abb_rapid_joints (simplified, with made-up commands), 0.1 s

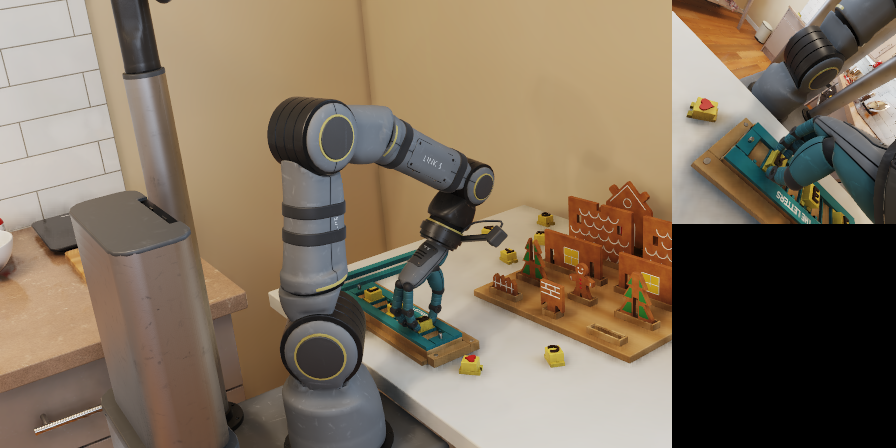R joints 35 -2 48 124 10 93 -169, 253 63 39, 0 0 -100, -100 2 0, 18, tips 13 24 104, 18 54 105, 3 54 105. Torso joints 446. Base. Camera -358 -873 618, 43 83 -35, 86 -50 -12
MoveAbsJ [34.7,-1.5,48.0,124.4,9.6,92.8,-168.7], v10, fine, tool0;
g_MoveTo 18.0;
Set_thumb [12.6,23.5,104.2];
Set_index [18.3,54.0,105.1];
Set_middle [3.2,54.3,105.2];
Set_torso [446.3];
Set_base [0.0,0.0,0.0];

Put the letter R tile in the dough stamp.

MoveAbsJ [34.7,-1.5,47.9,124.1,9.6,93.0,-168.6], v20, fine, tool0;
g_MoveTo 21.3;
Set_thumb [12.6,22.9,104.1];
Set_index [18.4,56.3,105.2];
Set_middle [3.2,57.1,105.3];
